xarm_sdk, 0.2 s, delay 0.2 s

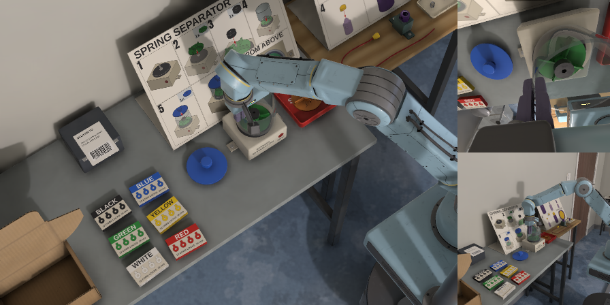R 557 324 912, 0 1 -100, 0 -100 -1, 2. Camera -222 815 2521, 39 -23 -89, -57 -82 -4
arm.set_servo_cartesian([557.5, 324.1, 912.0, -179.3, 0.1, 0.2])
arm.set_gripper_position(29)

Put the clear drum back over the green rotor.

arm.set_servo_cartesian([559.0, 328.1, 910.0, -179.0, -0.1, 0.2])
arm.set_gripper_position(2)
